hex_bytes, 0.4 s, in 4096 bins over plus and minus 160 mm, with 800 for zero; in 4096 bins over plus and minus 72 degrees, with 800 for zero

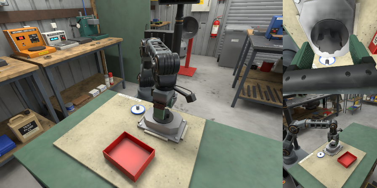R 77 353 437, 0 100 0, -48 0 -88, 76. Base. Camera 454, -2 54 84, 100 3 0

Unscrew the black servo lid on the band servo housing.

7FE7F68C5800800800310800800800
